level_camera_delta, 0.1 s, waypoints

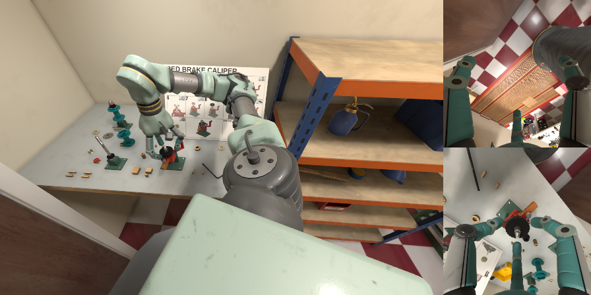R -187 398 379, 1 100 0, -99 1 -15, 54, tips 0 -35 147, 30 18 147, -31 17 147. L -411 264 -302, 0 100 0, 37 0 93, 142, tips 0 82 147, 71 -41 147, -71 -41 147. Base. Head -68 46. Camera 506, 0 72 69, 100 0 0

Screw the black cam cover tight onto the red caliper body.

R500497501500379500501t500500500i500500500m500500500 L500500500500500499500 B500500500 E504500
